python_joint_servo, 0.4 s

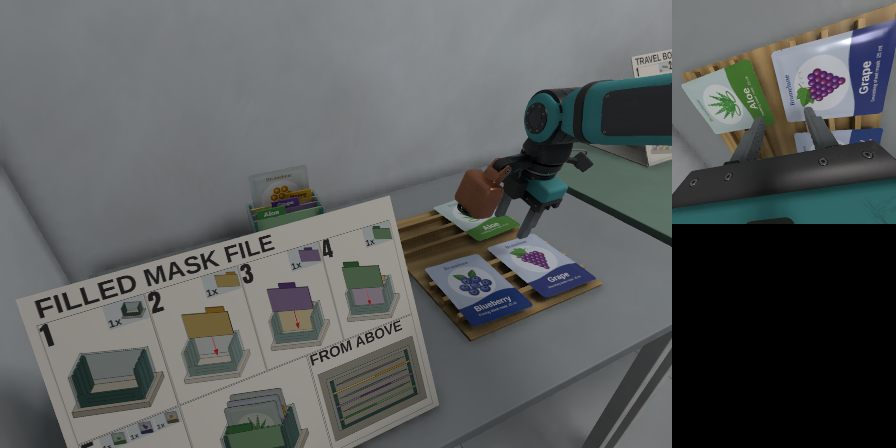R joints -6 -9 120 3 60 -100, 574 63 83, 16 6 -99, -95 -24 -17, 55. Camera -14 463 527, 82 -8 -56, -13 -99 -5
arm.servo_j([-0.103, -0.162, 2.090, 0.050, 1.048, -1.741])
arm.gripper.move(0.055)

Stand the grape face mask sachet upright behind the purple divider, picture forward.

arm.servo_j([-0.055, -0.179, 2.119, 0.049, 1.026, -1.792])
